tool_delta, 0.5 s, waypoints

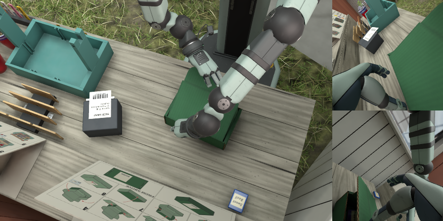R 54 934 443, 26 85 -46, 41 -53 -74, 81, tips 12 -15 100, 20 89 104, 5 90 106, -8 34 55. L -24 1010 328, 27 96 9, 95 -26 -17, 71, tips 13 3 105, 20 -80 106, 6 -81 105, -8 -34 55. Base. Camera 1111, -10 93 36, 99 10 0

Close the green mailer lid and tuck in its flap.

R514453540469499500500t502501501i500500500m500500500r500500500 L501498528511500502501t500500500i500500500m500500500r500500500 B499500500
